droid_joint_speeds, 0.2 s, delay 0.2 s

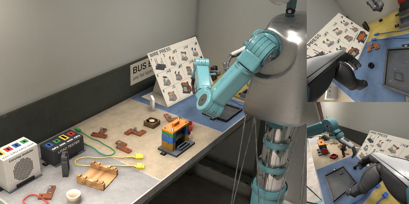R joints 1 32 2 126 72 -83 9, 333 -173 192, -29 50 -82, 87 50 0, 72, tips 15 3 124, 24 90 126, 7 90 125. L joints 30 19 -46 105 29 -72 12, 433 31 104, -3 -3 -100, -76 65 0, 46, tips 15 -16 125, 24 -77 126, 7 -78 125. Torso joints 431. Base. Camera -578 1691 1002, 55 -71 -44, -79 -62 1

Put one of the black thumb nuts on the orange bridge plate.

[0.00, 0.00, 0.00, 0.00, 0.00, 0.00, 0.00, 0.24, 0.000, 0.000, 0.000, 0.000, 0.000, 0.000, 0.000, 0.000, 0.000, 0.14, -0.23, -0.13, -0.39, 0.00, 0.14, -0.20, 0.52, 0.000, 0.000, 0.000, 0.000, 0.000, 0.000, 0.000, 0.000, 0.000, 0.000, 0.000, 0.000, 0.00]
